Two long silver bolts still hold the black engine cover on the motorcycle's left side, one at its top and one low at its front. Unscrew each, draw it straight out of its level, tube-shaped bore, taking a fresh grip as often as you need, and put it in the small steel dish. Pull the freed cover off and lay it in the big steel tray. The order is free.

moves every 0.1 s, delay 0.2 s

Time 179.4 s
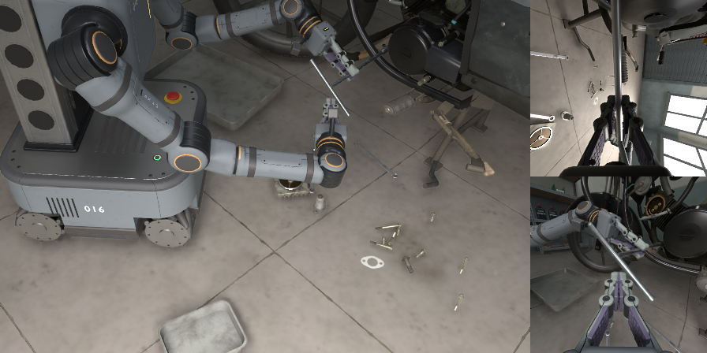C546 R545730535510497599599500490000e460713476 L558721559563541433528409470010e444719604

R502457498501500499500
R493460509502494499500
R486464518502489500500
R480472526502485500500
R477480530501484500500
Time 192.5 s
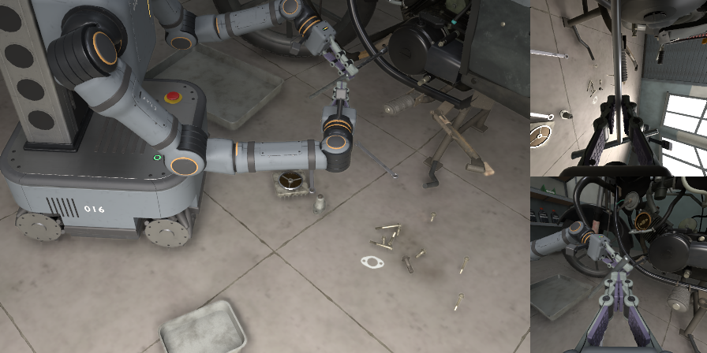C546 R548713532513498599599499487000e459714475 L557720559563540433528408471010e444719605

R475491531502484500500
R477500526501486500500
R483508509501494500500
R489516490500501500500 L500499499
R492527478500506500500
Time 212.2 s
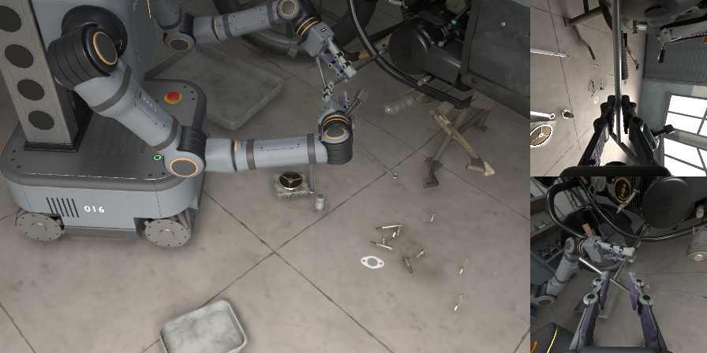C546 R546717529511515598578560483030e459714474 L556721557563541434528409470010e443719604

R506511495495507520500 L495498496
R505510495495506518500 L496498497
R505509496496505516500 L497498498
R504507497497504513500 L498498498
R503506497497503510500
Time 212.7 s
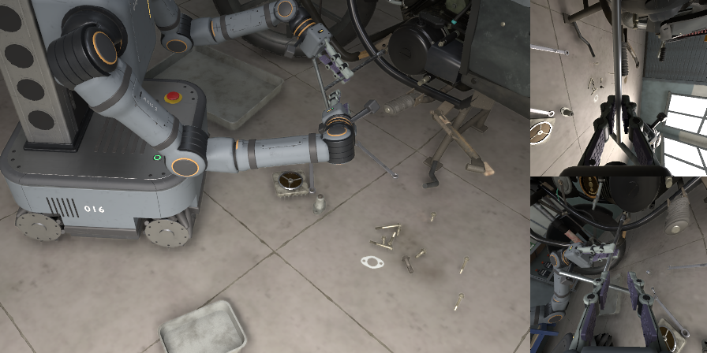C546 R549722527514527595553579470030e460713474 L554721556563541434528409470010e441720603

R501503498498502507500
hold
R500500499
hold
hold
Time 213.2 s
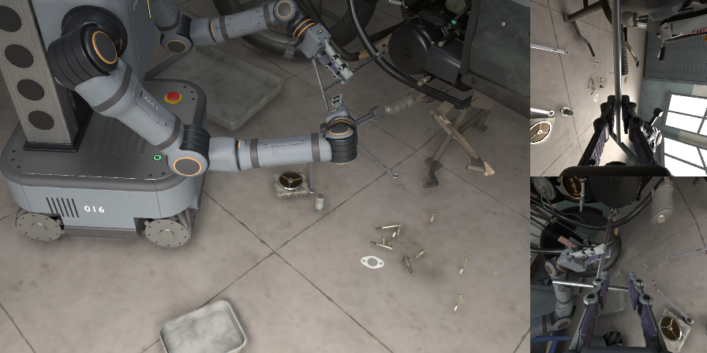C546 R550724526514530594544584467030e461713474 L554721555563541434528409470010e441720603

hold
L499503494499499498500
L499508487498498496500
L498515479498496494500
L498517475498495493500
L498515477498496494500
L498512482498497495500
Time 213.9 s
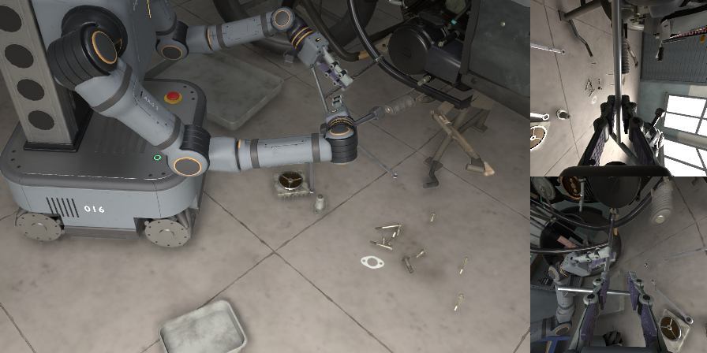C546 R550724526514530594544584467030e461713474 L554724551566537435524407472010e438722597

L499506490
hold
hold
hold
R499500503
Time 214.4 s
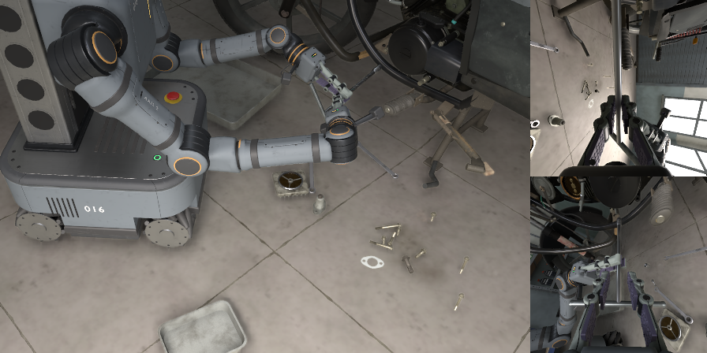C546 R550724526514530594544584467030e461713474 L553729545571532437520405474010e433725587

R499501506
R499503510
R498504512
R498506515
R498507516
R498506515
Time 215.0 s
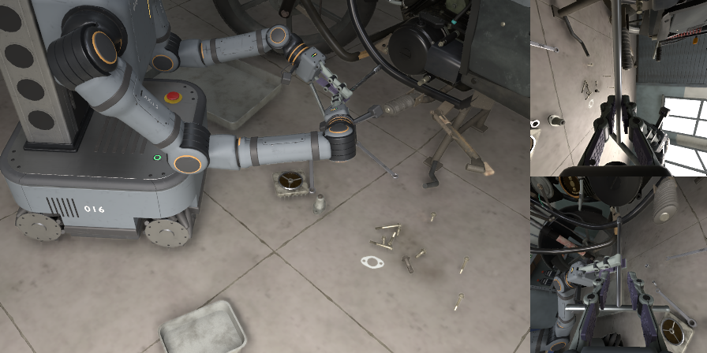C546 R550725529514530594544584467030e461713476 L553729545571532437520406474010e433725587

R498505513499501500500
R499503509
R499502507
hold
hold
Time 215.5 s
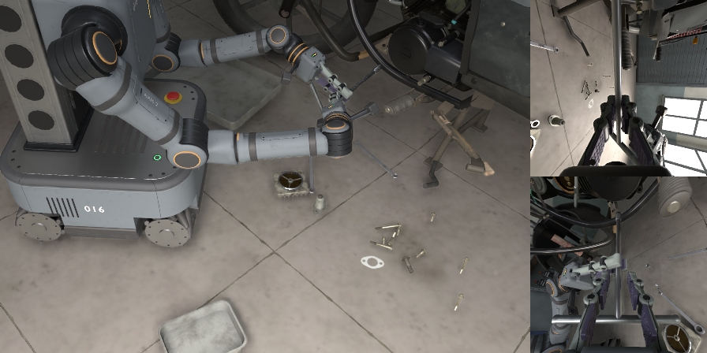C546 R549728535514531594543583466030e460713480 L553729545571532437520405474010e433725587

hold
R500499500500500500470
hold
hold
hold
hold
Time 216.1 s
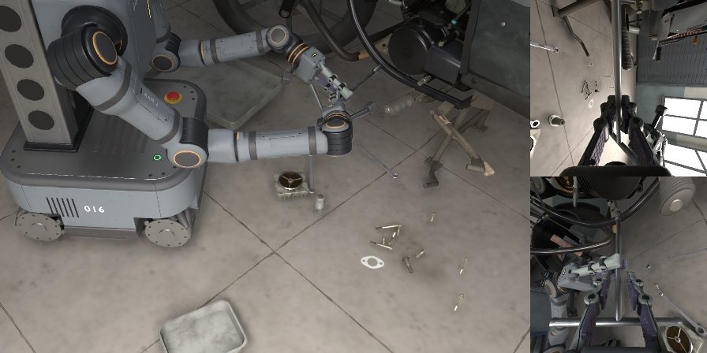C546 R549729536514531594543583466025e460713480 L553729545571532437520405474010e433725587

hold
hold
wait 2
L499499500500499500516
hold
hold
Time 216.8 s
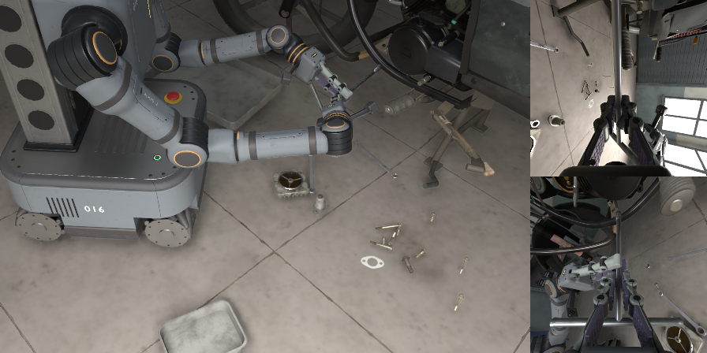C546 R549729536514531594543583466010e460713480 L553729545571532437520406474010e433725587

hold
R499497500501500499500
hold
L499499500
R500498500 L497497502
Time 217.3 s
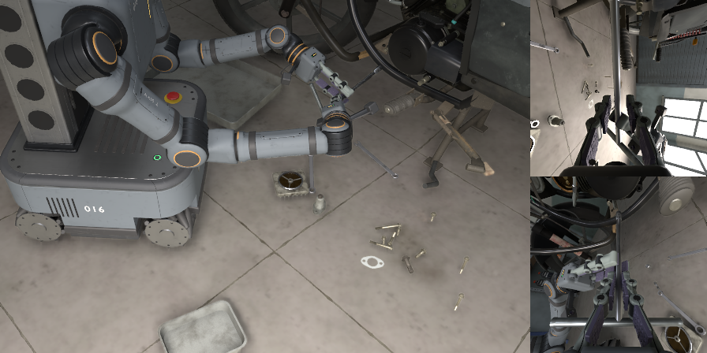C546 R549729536514531594543583466010e460713480 L553729545571532437520405474026e433725587

L493496505
L490494509
L487494511
L489493510500501499500
L491495507
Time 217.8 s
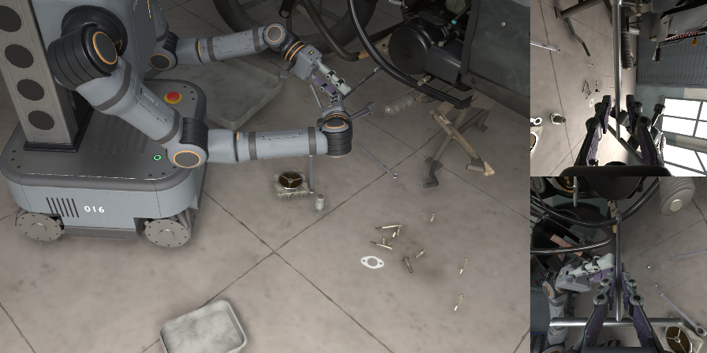C546 R549729536514531594543583466010e460713480 L551728547571532438521406475026e431725589

L495497504
L497498502500500500500
hold
hold
hold
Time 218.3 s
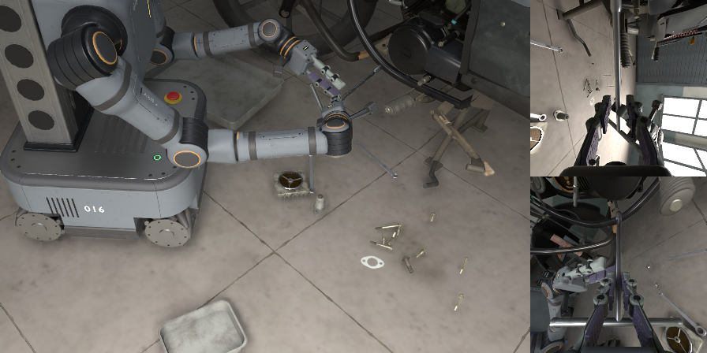C546 R549729536514531594543583466010e460713480 L548726549571532437520405475026e429724594

R500504496499500498500
R501510492497499496500
R503519485494499493500
R504526480491499491500
R505534475489499488500
R505540471487499486500
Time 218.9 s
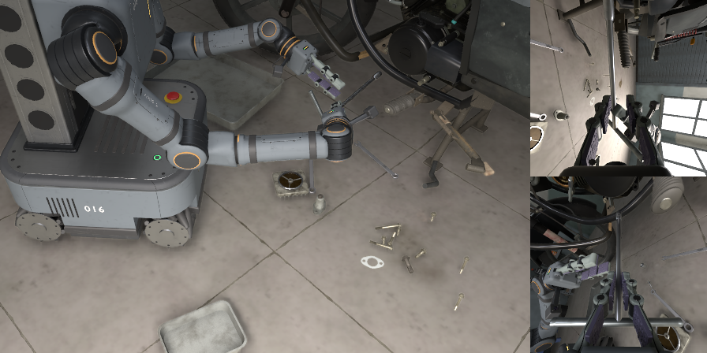C546 R550733533515535593548579462010e460713479 L548726549571532437520405474026e429724594

R506544468486498484500
R506545467486498484500
R506546467485498484500
R505545468485499484500
R505545470485499484500
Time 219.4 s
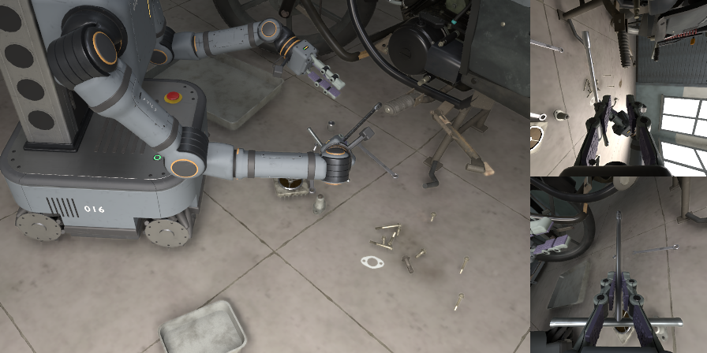C546 R552752520522548585564559451010e460714473 L548726549571532437520405474026e429724594

R503545472486498484500
R502545474486498484500
R501544476485498484500
R500543478486499485500
R500540480487499486500
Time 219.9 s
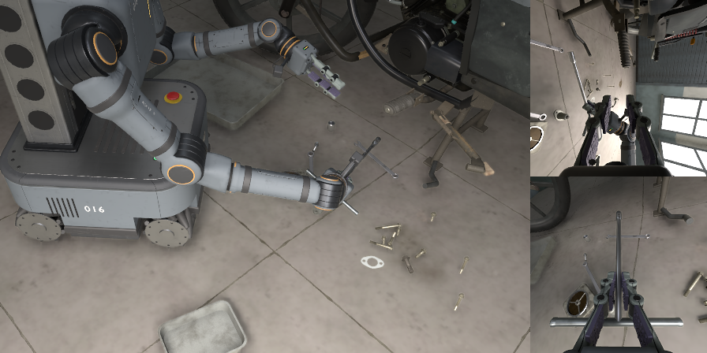C546 R554774507533560573577527442010e458715469 L548726549571532437520405474026e429724594

R500534483489499488500
R500527487490499490500
R499519490493499492500
R499513493495500494500
R499507496
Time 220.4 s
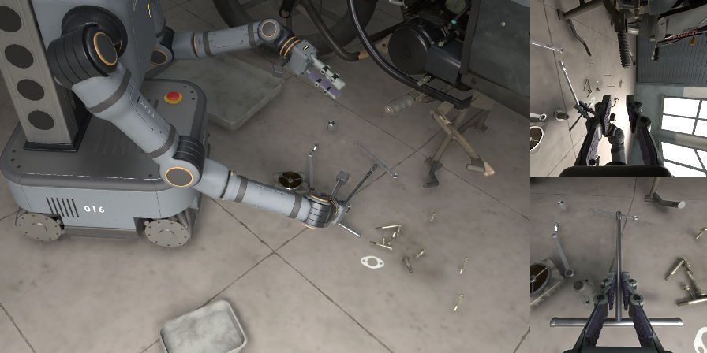C546 R554788500542564564581505441010e458715468 L548726549571532437520405474026e429724594

hold
R500499500
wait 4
R500497500
hold
hold
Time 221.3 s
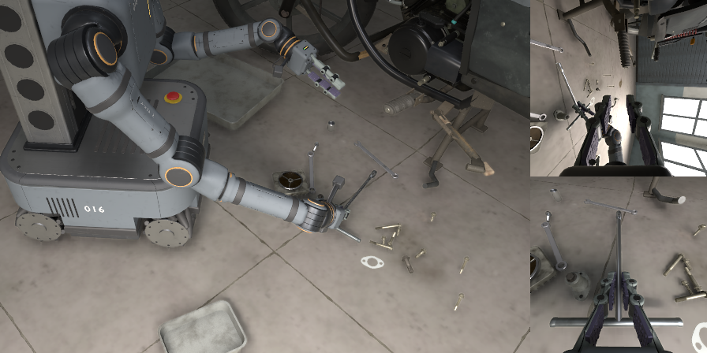C546 R554791499545565562581500441010e458715468 L548726549571532437520405474026e429724594

R500498500
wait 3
R499500500
R498502500
R496503500
R496504500
R496504500
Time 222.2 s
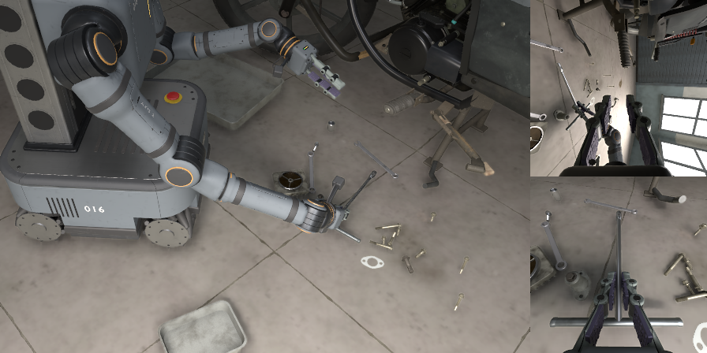C546 R554792499545565562581500441010e458715468 L548726549571532437520405474026e429724594

R497504500
R498503499
R499502499
R500501499
R500501500
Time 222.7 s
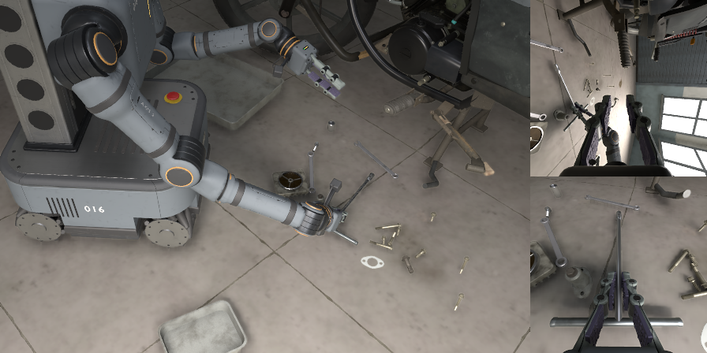C546 R553794499545565562581500441010e458715467 L548726549571532437520405474026e429724594

R500501500
hold
R500500500
L500499500
R500499500
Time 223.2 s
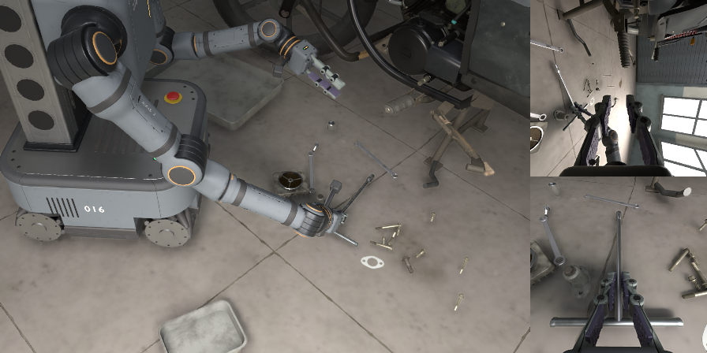C546 R553795499545565562581500441010e459714467 L548726549571532437520405474026e429724594

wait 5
R500499500500500500516
hold
hold
hold
hold
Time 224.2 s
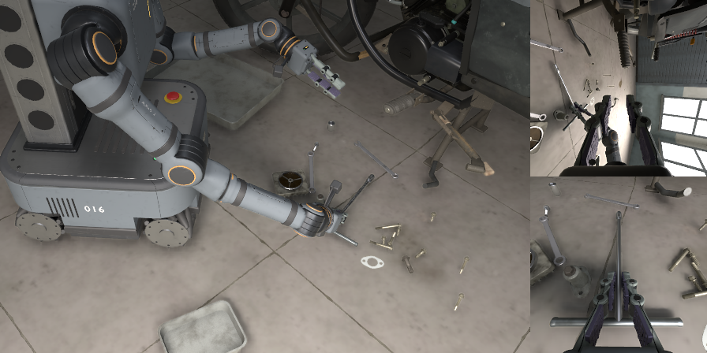C546 R553795499545565562581500441014e459714467 L548726549571532437520405474026e429724594

hold
R499499500
R499494500e500494500 L499494500e500495500
R499486500e501486500 L499486500e500486500
R500475500e499478500 L499476500e501478500
R500468500e496477500 L500469500e502474500
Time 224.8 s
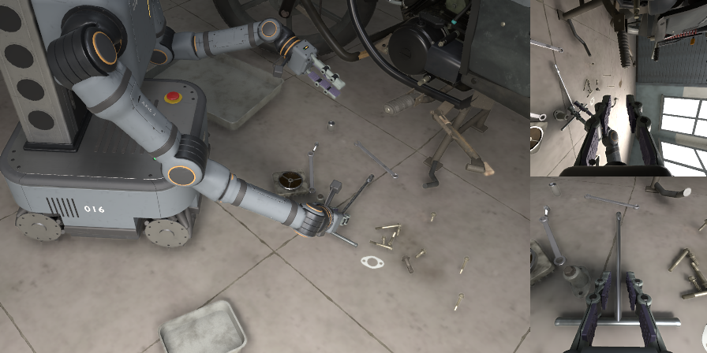C546 R553795499545565562581500441026e459714467 L548726549571532437520405474026e429724594

R499467500e495477500 L500467500e502473501
R499470500e497475500 L500469500e502473500
R499472501e500473500 L500472500e501473500
R500473501e502472500 L500474500e500473499
R500476501e506470500 L499477500e499474499
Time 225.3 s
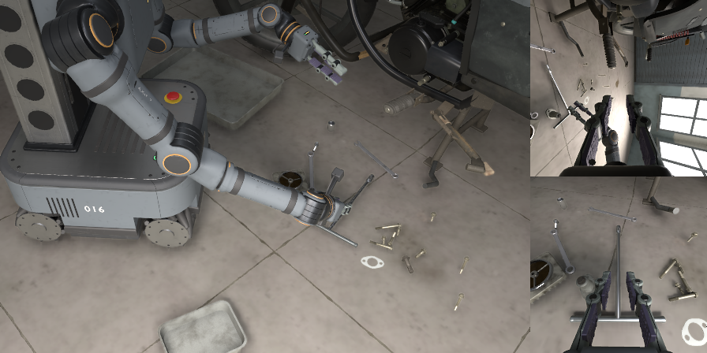C546 R553783499545565562581500441026e457705467 L548714549571532437520405474026e429714595

R500484500e508475500 L499485500e499480498
hold
hold
hold
hold
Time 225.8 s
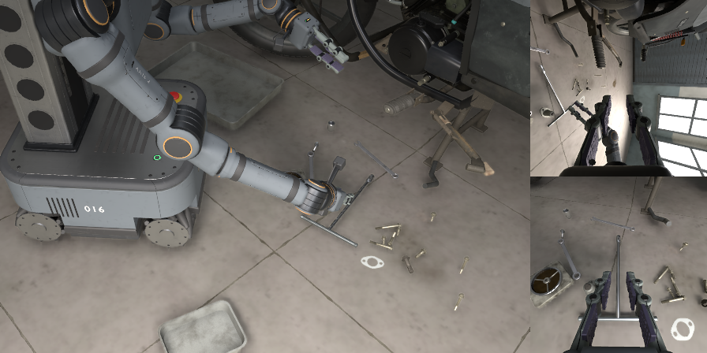C546 R553775499545565562581500441026e459694467 L548706549571532437520405474026e428704594

hold
R500492503502501501500 L503501503499498500491
R501483506504502503500 L507505506498495501500
R502472510508504505500 L512511512497491502500
R503462514510506508500 L516516516497487503500
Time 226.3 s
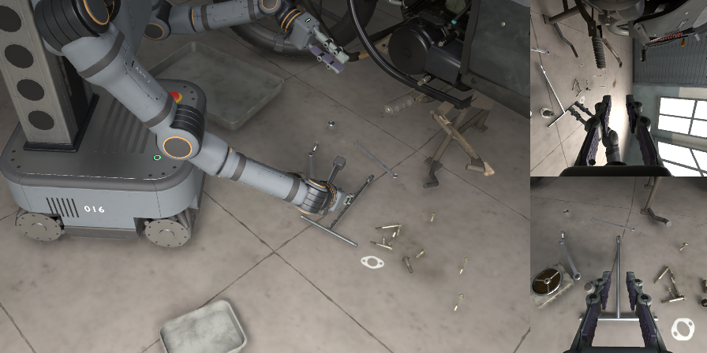C546 R553774499545564562581502441026e459694467 L548707550571532438521405475022e429704594

R505452518513507510500 L520522521496483504500
R506444521516508511500 L522526525495481503500
R507440523517509512500 L522528528494479503500
R509438525518510513500 L521529530493478502500
R512438527518510513500 L520529531493478500500
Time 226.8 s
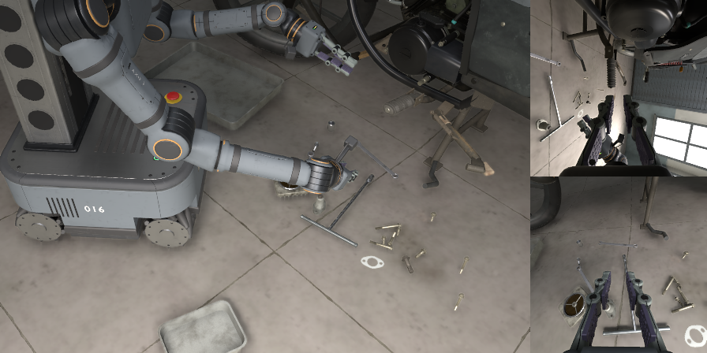C546 R555753507543558569571525435026e453698470 L557717559583532454530405488017e429705592

R516439529518509512500 L518529531494478499500
R520440531517509511500 L516529531494478497500
R522442533517508511500 L514527530494478496500
R523446532515508511500 L513525529494478493500
R523451530514507510500 L511520526493480490500
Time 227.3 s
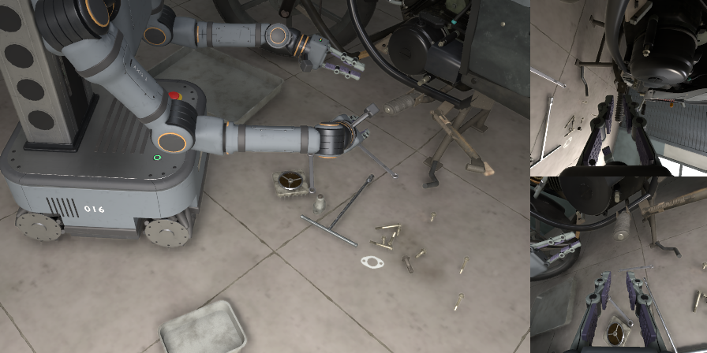C546 R562728519544547576555553436026e456695476 L565730572594527479529405507017e431705588

R520458527512506508500 L510514520493483487500
R516465522510505507500 L509508516494486484500
R512473516508504505500 L510500510494490481500
R509480511505503503500 L510491504495495479500
R505488507503502502500 L510481499496499479500
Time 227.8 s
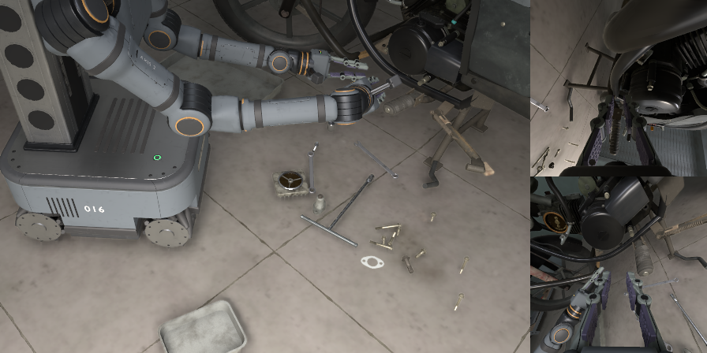C546 R570712530545540580542569441026e463690481 L569735581599510500510403521017e434705583

L510475497497501480500
L510473497498503483500
L509474497498503486500
L507478498499503490500
L505483499500502493500
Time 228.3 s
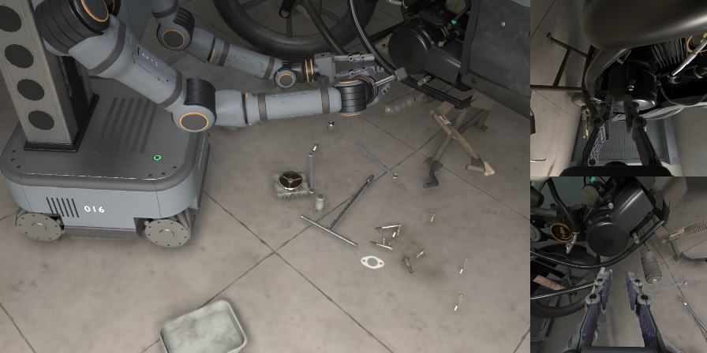C546 R572708532546538580539572443026e465688482 L574727580598481501482405526017e443704581

L503489500500501496500
hold
L500497500500500499500
hold
hold
